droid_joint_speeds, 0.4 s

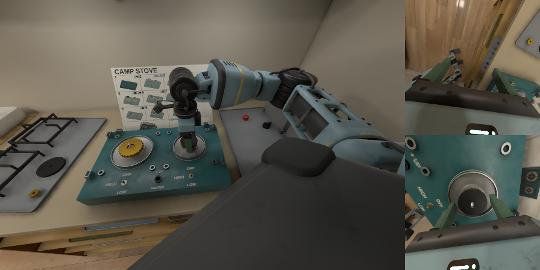R joints 109 46 -82 112 -90 96 6, 457 -203 106, 0 0 -100, 87 -50 0, 76. L joints 130 71 -84 125 -72 105 -58, 368 329 221, 0 0 -100, 91 -41 0, 96. Torso joints 441. Base. Head -36 46. Camera 159 -48 474, 56 -41 -72, -59 -81 0

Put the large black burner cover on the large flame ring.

[0.18, 0.10, 0.15, 0.07, 0.23, 0.20, 0.00, 0.30, 0.00, 0.00, 0.00, 0.00, 0.00, 0.00, 0.01, 0.12, 0.000, 0.000, 0.000, 0.000, 0.00, 0.00]
